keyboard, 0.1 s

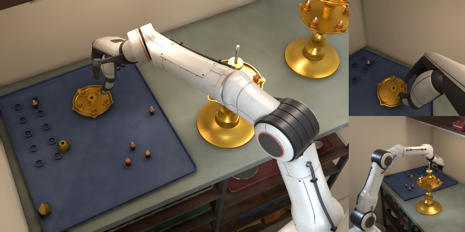R -221 1085 878, -27 95 -12, -44 -1 90, 22, tips 21 36 177, 22 97 178, 9 62 106, -14 57 94, -30 56 85. Base. Camera 1182, 0 82 57, 100 1 0

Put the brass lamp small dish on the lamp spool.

> a3 f4 s2 x1
